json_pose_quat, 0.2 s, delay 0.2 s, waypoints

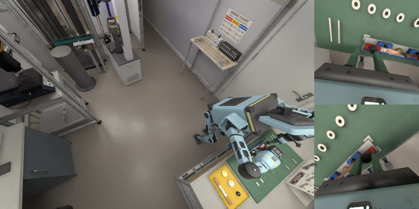R 364 -127 895, 0 1 -100, -50 -87 -1, 28. L 364 129 929, 0 0 -100, 1 -100 0, 42. Base. Camera 24 -1031 1997, -42 26 -87, 46 89 5
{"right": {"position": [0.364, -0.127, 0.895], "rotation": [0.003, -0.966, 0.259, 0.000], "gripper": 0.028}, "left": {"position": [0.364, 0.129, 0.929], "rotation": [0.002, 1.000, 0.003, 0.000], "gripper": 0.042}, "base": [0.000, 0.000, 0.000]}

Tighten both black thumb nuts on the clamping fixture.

{"right": {"position": [0.364, -0.127, 0.896], "rotation": [0.004, -0.964, 0.265, 0.000], "gripper": 0.044}, "left": {"rotation": [0.002, 1.000, 0.000, 0.001]}}
